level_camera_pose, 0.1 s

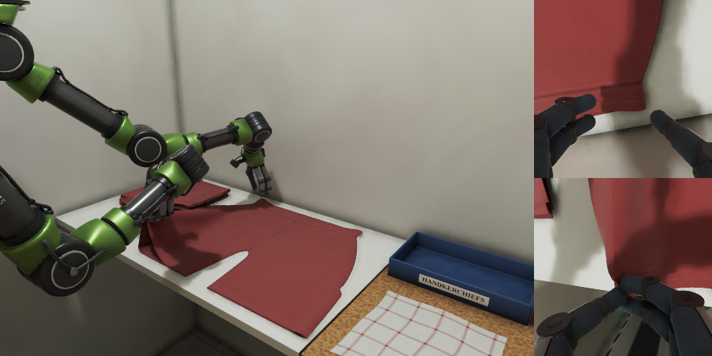R -308 475 1022, -33 91 27, 70 42 -58, 0, tips 0 -5 141, 12 7 144, -12 5 144. L -33 521 1325, 16 99 1, -48 6 88, 55, tips 0 36 146, 12 -35 147, -12 -35 147. Base. Camera 588, 0 34 94, 100 1 0
R423619505467591527570542442000t500500500i500500500m500500500 L492630581516599501452506588055t500500500i500500500m500500500 B500500500

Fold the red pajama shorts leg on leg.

Rt500521486i500480490m500483490 L492633581516599501452506588055
